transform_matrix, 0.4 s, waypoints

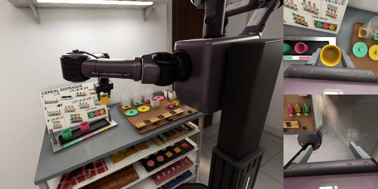R 361 -469 1210, 0 0 -100, 7 -100 0, 110. L 557 365 1014, 42 4 -91, 10 -99 0, 56. Base. Camera -351 521 1355, 84 -40 -36, -46 -88 -8
right matrix: 0.998 0.068 0.001 0.361 0.068 -0.998 0.000 -0.469 0.001 0.000 -1.000 1.210; gripper: 0.110
left matrix: 0.902 0.102 0.420 0.557 0.093 -0.995 0.042 0.365 0.422 0.001 -0.907 1.014; gripper: 0.056
base: 0.000 0.000 0.000

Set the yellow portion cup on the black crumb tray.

right matrix: 0.998 0.066 -0.001 0.361 0.066 -0.998 -0.002 -0.469 -0.001 0.002 -1.000 1.210
left matrix: 0.900 0.109 0.422 0.566 0.099 -0.994 0.046 0.416 0.425 0.001 -0.905 0.940; gripper: 0.051
